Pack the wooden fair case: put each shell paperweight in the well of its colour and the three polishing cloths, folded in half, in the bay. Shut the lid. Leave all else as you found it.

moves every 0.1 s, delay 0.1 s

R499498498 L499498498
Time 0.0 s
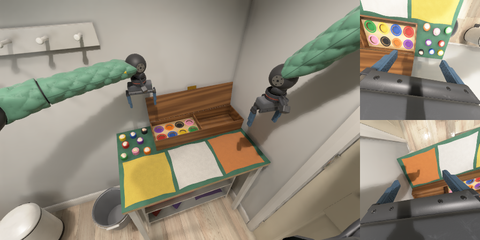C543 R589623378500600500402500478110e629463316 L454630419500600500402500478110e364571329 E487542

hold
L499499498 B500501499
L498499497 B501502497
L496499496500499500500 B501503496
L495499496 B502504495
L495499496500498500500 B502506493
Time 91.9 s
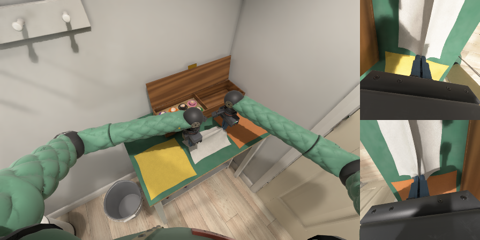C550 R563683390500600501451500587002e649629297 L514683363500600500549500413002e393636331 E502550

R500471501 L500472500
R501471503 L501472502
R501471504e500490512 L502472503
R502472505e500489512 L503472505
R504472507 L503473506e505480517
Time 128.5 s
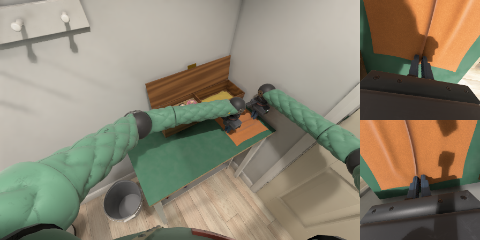C550 R619703422500600500451500587003e651622302 L572703396500600500549500413003e456626347 E502550

R500500499500500500497 L499501499500500500497
hold
hold
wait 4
R500495498 L499495498
R499488498 L499489498
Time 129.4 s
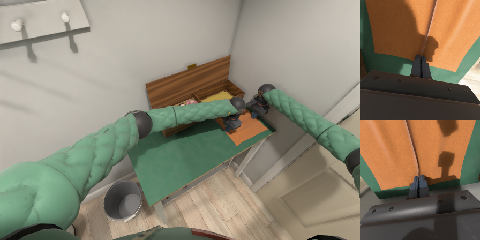C550 R619702422500600500451500587002e651622301 L572702396500600500549500413002e456626348 E502550

R499478499e501492506 L498480498
R498471499 L498472498
R498466498 L498466498
R499465498 L498466498
R499465499 L498466499
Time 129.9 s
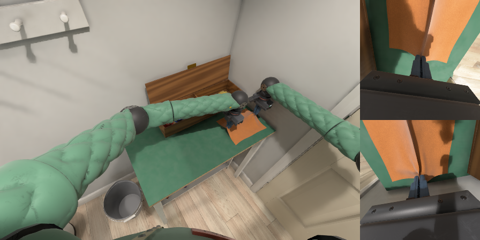C550 R619688421500600500451500587002e656616300 L571688395500600500549500413002e452621351 E502550

R498466500 L498465499
R497465501 L498465500
R496465502 L497466500
R494464504501500501500e498490511 L494464503501500501500e503488506
R492461507503500501500e497490512 L491461507503500502500
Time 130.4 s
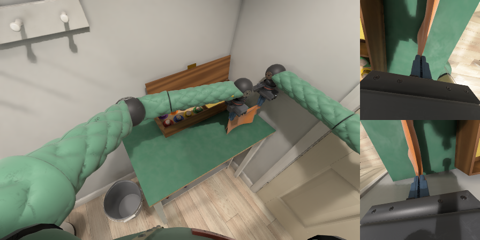C551 R617670422500600500451499587002e658610302 L570670396500600501549501413002e449614355 E502550

R488456512504500502500e494490516 L488458511503500502500
R484455517504500502500 L485455516504500502500
R480459525505500503500 L481459524505500503500
R476468532505500503500 L477467532505500504500
R474478539506500503500 L474479539506500504500
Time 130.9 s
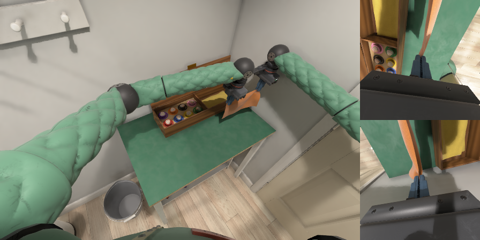C550 R608649435495600508451490587002e654605311 L562649408495599509549510413002e444601362 E502550

R473487544507500504500 L472489543507500504500
R473495545508500504500 L472494544507500504500
R473497544508500503500e463500534 L472497545507500504500
R473498543507500503500e461497535 L472498544507500503500
R474498543507500503500 L473498542507500503500
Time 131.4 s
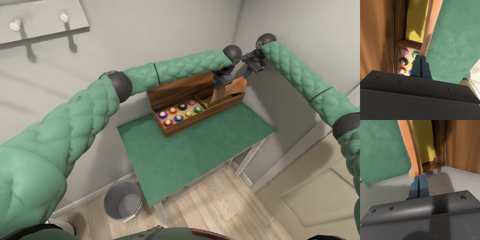C551 R594646459488597520452477584002e638605326 L547647432488597520548524416002e440592364 E502550

R476501539507500503500 L476500538506500503500
R479504533507500503500 L480504533506500503500
R483509528506501502500 L482509528506500503500e512503499
R485512524505501502500 L485512524505500503500
R488515519504500502500 L488516519504500502500
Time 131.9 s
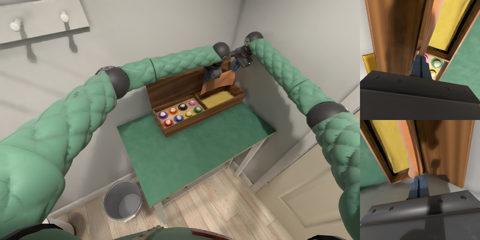C551 R584651477483594529454466582002e623605337 L537651450482594530547534418002e440590364 E502550

R491518514504500501500 L491517514504500501500
R493519509 L493519508
R495519505 L495520505
R496519503 L497520502
R498519502 L498519501
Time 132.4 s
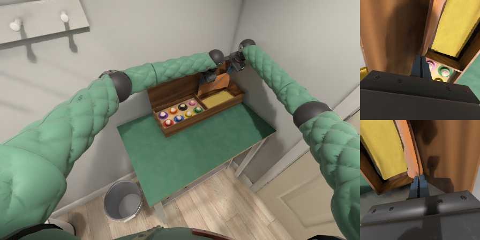C551 R581662483482593532454463581002e616609339 L534662456481593533546538420002e442593363 E502550

R498516501 L497516501
R498512500 L497513501
L498506499
R499500498
hold
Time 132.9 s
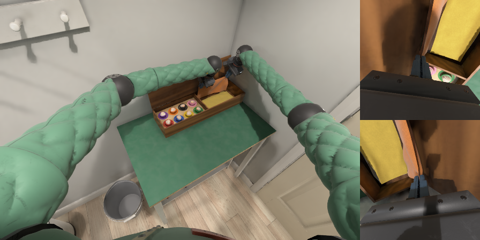C551 R580668483482593532454463581002e613610339 L534668457481593533546538420002e443596362 E502550

hold
R500497499
hold
hold
hold
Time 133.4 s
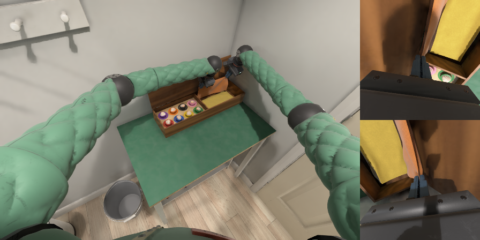C551 R581668484482593532454463581002e613610339 L534668457481593533546538420002e443596362 E502550

hold
hold
hold
hold
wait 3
R500501497500500500500 L500503497499500500500
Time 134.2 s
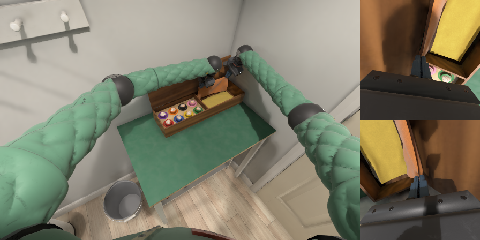C551 R581668483482593532454463581002e613610339 L534668457481593533546538420002e443596362 E502550

R501505495499500500500 L501507495498500499500
R504509492498500499500e488496508 L503509492498500499500
R505509489497500498500 L505509489497500498500
R507508487497500498500 L506510487496500498500
R506510486496500498500 L506511486496500498500
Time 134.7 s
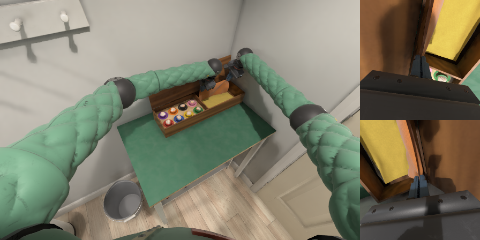C551 R583673479484595528453468582002e615611338 L536673452484595528547532418002e444599361 E502550

R506511486496500497500 L506511486496500497500
R506512486495500497500 L506512486496500497500
R507513486495500497500 L506513486496500497500
R507513486495500497500 L507514486495500497500
R506513486496500497500 L506513487495500497500
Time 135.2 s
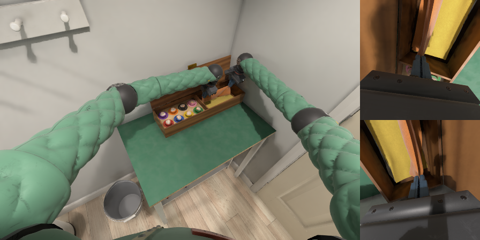C551 R587681472489597520452477585002e616613336 L540681446489597520548523416002e445604359 E502550

R506513486496500497500 L506513486495500497500
R507512487495500497500 L506512486496500498500
R506510487495500497500 L506512487496500498500
R505509488496500497500 L505511488495500497500
R505509489496501497500 L504509488495500497500
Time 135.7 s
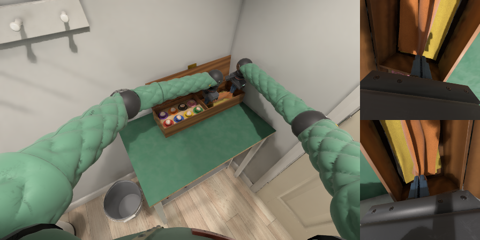C551 R591689466494599511450487586002e617615335 L544689439493599511549513414002e447609357 E502550

R505508489495501498500 L504507489496500497500
R505508489495500497500 L505508489496500497500
R505508489496500497500 L505509489495500497500
R504507490496500497500 L504508489496500498500
R504506490496500498500 L504506490496500498500
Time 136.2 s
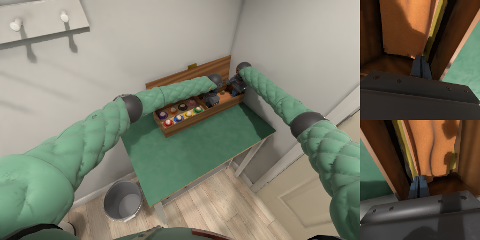C551 R594694461498600503451497587002e616616334 L547694434498600503550504413002e449613355 E502550

R503505492497500498500 L503505492497500498500
R502502495
L499499498
hold
hold
R499498498500500500512 L499498498500500500512
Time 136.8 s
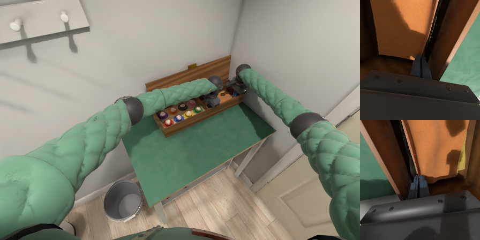C551 R595696459500600500451500587002e616617334 L548696432500600501550501413002e450614354 E502550

hold
hold
R499497499
hold
hold
hold
L499498499
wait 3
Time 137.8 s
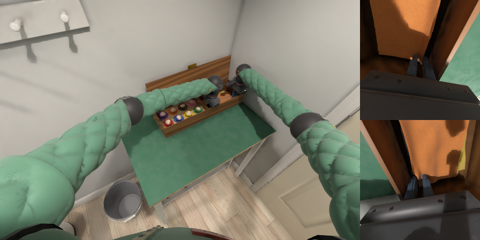C551 R595696459500600500451500587014e616617334 L548696432500600500550501413014e449614354 E502550

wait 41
R499497499
R499493498 L499493498
R500487497 L499487498
R500483497e493491509 L499482498e510498500
R499479498e494489510 L500479497
R499473499 L500475497
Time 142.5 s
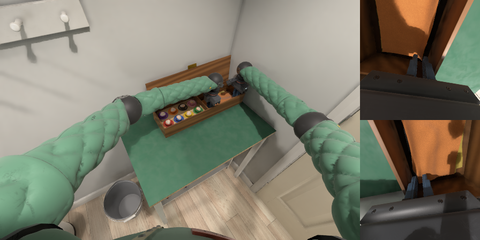C551 R595690458500600500451500587014e619615334 L548690431500600501550501413014e447613355 E502550

R500469499 L500469498
R500467498 L500467499
R500470496 L500470498
R500476496 L500477496
R500483497 L500483497499500500500
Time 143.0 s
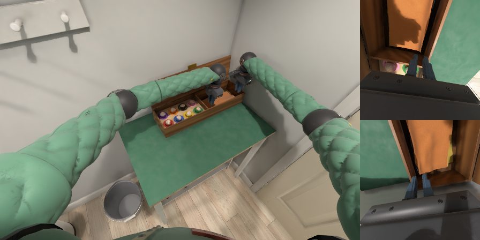C551 R596675458500600501451500587014e625611333 L548675431500600501550501413014e444608358 E502550

R499491498 L500490498
hold
R499498499
hold
hold
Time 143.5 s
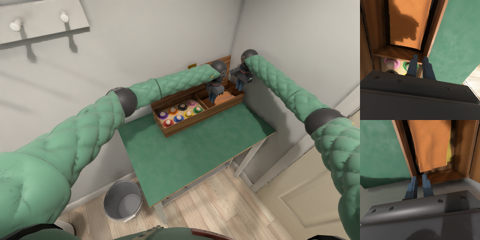C551 R595673457500600500451500587014e625610333 L548673430500600500550500413014e444607358 E502550

hold
R496494498500500500516 L496497494500501500540
R492490498501500501500 L492495489500501500540
R486485498502500501500 L487493483500502500540
R482481498503500502500 L482491477500503499540
R477476498504500502500e494496506 L478489471500503499540
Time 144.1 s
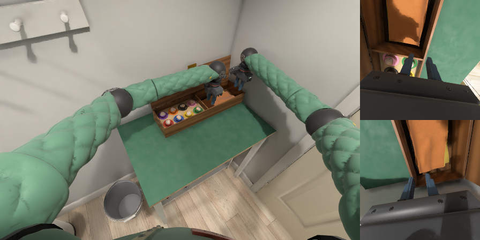C551 R591669457499600502451497587030e626610332 L544672425500600500547500412055e434608357 E502550

R473473497505500503500 L475488466500503500540
R471470497505500503500 L473487462500504500527
R470468497505500503500 L472487459499504500500
R469467498506500503500 L471487459499504500500e467506491
R469468498506500503500 L470486459499504500500e468506490
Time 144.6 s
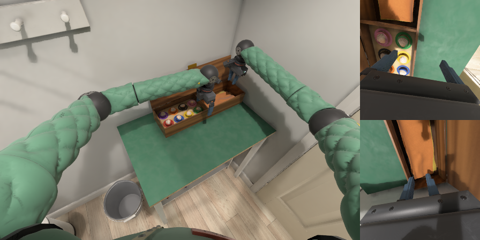C551 R577654456494599512451487586030e628609332 L531665406500600501541500409110e412610354 E502550

R469470498505500503500 L470486459499504500500
R468471499505500504500 L471487460499504500500
R466474500505500504500 L471489460499505501500
R466478500505500503500e483497512 L471489462499505501500
R466482502505500502500 L471490463499504500500
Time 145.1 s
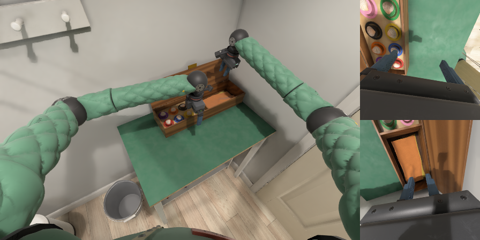C551 R560639457487597522452475584030e625608335 L516659385500600501533501406110e393610348 E502550

R468485503504500502500 L472492466499504500500
R466489503504500503500 L471493467499505500500
R465490504504500503500 L471493467500505500500
R464492505504500502500 L471493467500504500500
R465492505504500502500e475500513 L472493468499504500500
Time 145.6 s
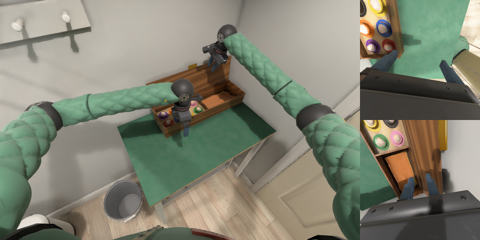C551 R542633459483594529454467582030e617610339 L500655367500600501525501403110e376609340 E502550

R465493505504500502500e476499512 L471493468499504500500
R467492505504500502500 L473494469500504500500
R472493504504500502500 L477494472500504501500
R477495503503500502500 L481495477499503501500
R485499503 L487496484499502500500
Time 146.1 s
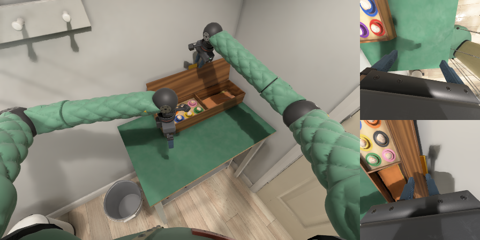C550 R525630463480591535455459580030e608610343 L486652352500600501518501402110e362606331 E502550

R491502503501500501500 L492497489
R496505503 L496498492
R498507503 L497499494
R498508502 L497498495
R498508502 L497498495
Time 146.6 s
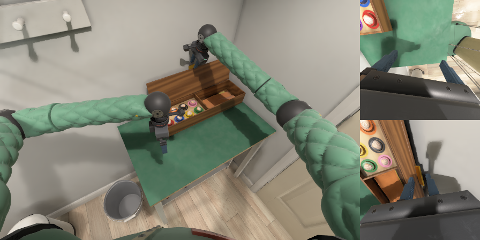C551 R521633465479591536455458579030e604611344 L482652347500600500517500401110e358606328 E502550

R499507502 L498498495
R499507502 L499498496
L500498497
hold
hold
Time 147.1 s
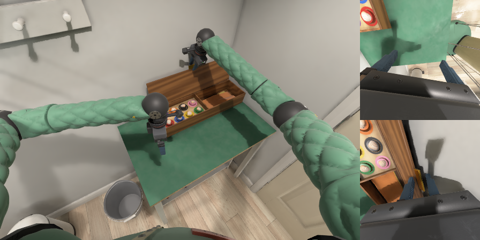C551 R520637466479591536455458579030e603612344 L481651346500600500517500401110e357605328 E502550

hold
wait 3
R502499499 L502499499
L503499499
hold
hold
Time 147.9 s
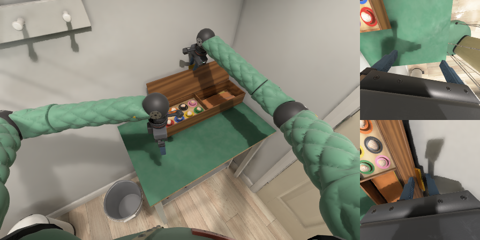C551 R520637467479591536455458579030e603612344 L481651346500600500517500401110e357606328 E502550

hold
R503497495501500500495
R506497491502500501500
R508497488503500502500e510504494
R509497486503500502500
R510498485503500502500
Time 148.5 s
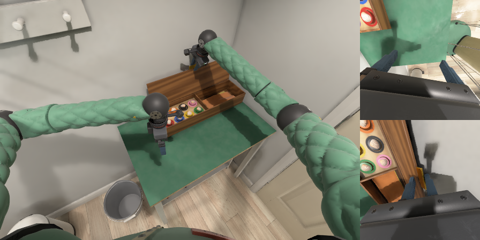C551 R523637463478589540456455578026e610614341 L481651346500600500517500401110e358606328 E502550

R509499484503499502500
R509500484504500502500
R509499484504500502500
R511501481504500503500
R512501479504500503500
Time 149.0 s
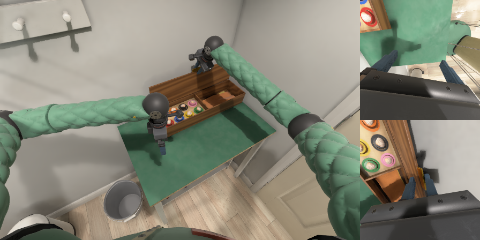C550 R527637455475585546458448574025e619620332 L481651346500600500517500401110e357606328 E502550

R513504478505500503500
R512505478505500503500
R512507478505500503500e518511479
R512508479505500503500
R512510480505500503500
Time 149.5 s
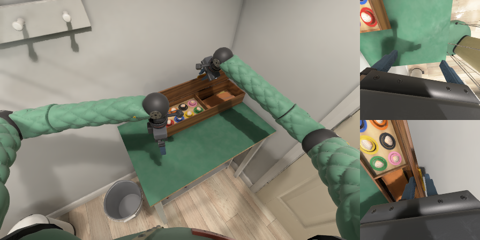C550 R533640444470579553461439569025e631626319 L481651346500600500517500401110e357606328 E502550

R511511480505499503500
R511512480505499503500
R510513482505500503500
R510515483506500503500
R508516483506500503500
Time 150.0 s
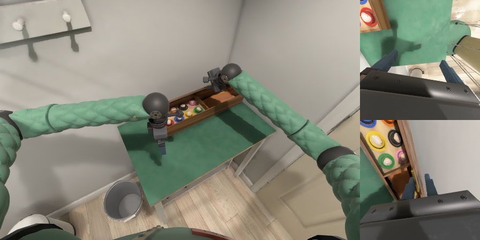C550 R539647434466572560464430562025e640633305 L481651346500600500517500401110e357606329 E502550

R508516484505500503500e509509479
R507517486505500503500e508509480
R507519487505500503500e505511480
R507520488505500503500e503512480
R505518490505500503500e501510483
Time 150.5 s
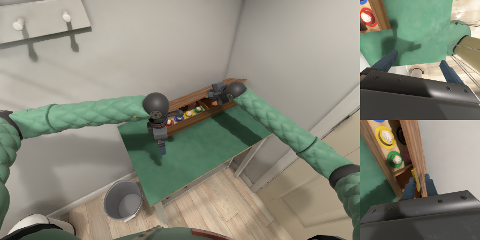C550 R543658426462564567468423555026e645639292 L481651346500600500517500401110e357606329 E502550

R504518491505500503500e500510484
R503515493504500502500e498509488
R503515494504500502500e498508491
R502513495503500502500
R502513495503500502500
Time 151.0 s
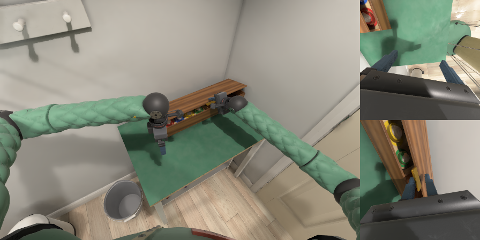C550 R546668423459556572472417549026e646643283 L481651346500600500517500401110e357606329 E502550

R501513496504500502500
R501513497
R500510497503500501500
R500508498
R499507498502500501500
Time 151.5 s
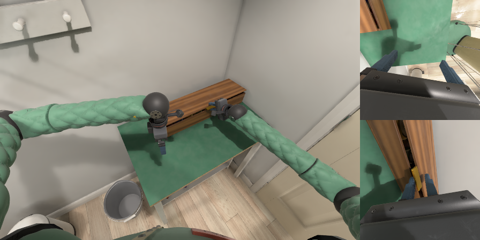C550 R546675421457551574474414544026e644647278 L481651346500600500517500401110e357606329 E502550

R500506498502500501500
R499506498502500501500
R499505499502500501500
R499505499
R500505499501500501500
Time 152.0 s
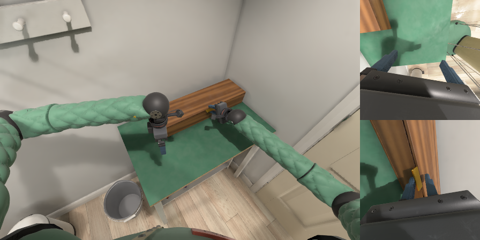C550 R546679421456548576476412542025e643649276 L481651346500600500517500401110e357606329 E502550

hold
hold
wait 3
R499499499
R498499499
hold
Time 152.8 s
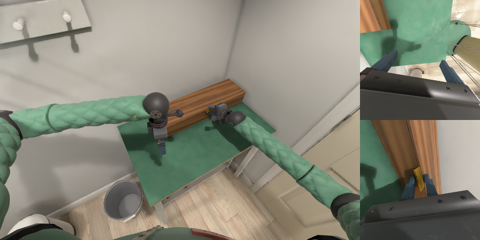C550 R546681421456547576477412541025e643650275 L481651346500600500517500401110e357606329 E502550

hold
hold
R503495493501500500540
R507491487501500500540e508495495
R511487481500500500540e514491491
R514483476499500500540e518489488
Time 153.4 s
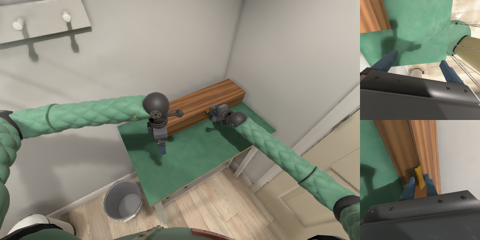C550 R548679418456547577477412541038e646648271 L481652346500600500517500401110e357606329 E502550

R516483474497500498540e522484490
R517482475494500496540e524478497
R521479475490500494522e528469502
R524478473487500492500e530464506
R526477472485500492500
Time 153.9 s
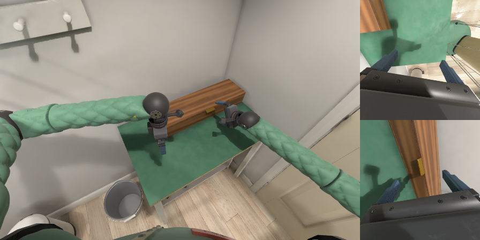C550 R559669404460558571471419551110e661635267 L481652347500600500517500401110e357606329 E502550

R526478471485500492500
R524478473486500492500
R521480476487499493500
R516484482490499494500
R510489489494500496500
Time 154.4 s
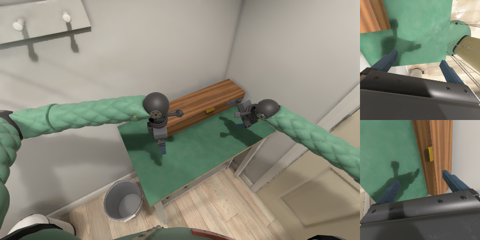C550 R572659390469579553461439569110e673618267 L481651347500600500517500401110e357606329 E502550

R504494494496500498500
hold
hold
hold
hold
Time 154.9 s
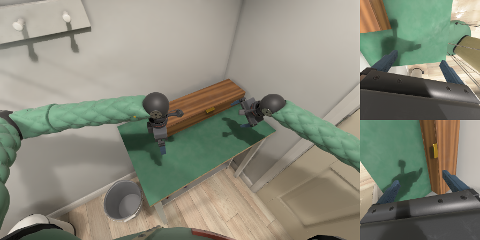C550 R574657388472582549459443571110e674616268 L481651347500600500517500401110e357606329 E502550

hold
hold
hold
hold
hold
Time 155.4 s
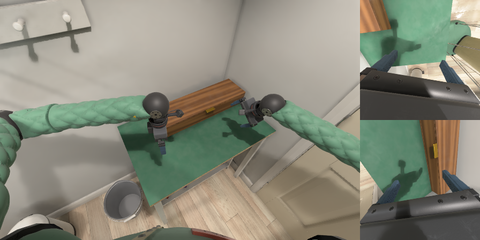C550 R574657388472582549459443571110e674616268 L481651347500600500517500401110e357606329 E502550

hold
hold
hold
hold
hold
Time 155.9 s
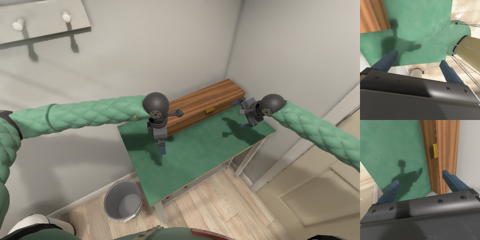C550 R574657388472582549459443571110e674616268 L481651347500600500517500401110e357606329 E502550

done
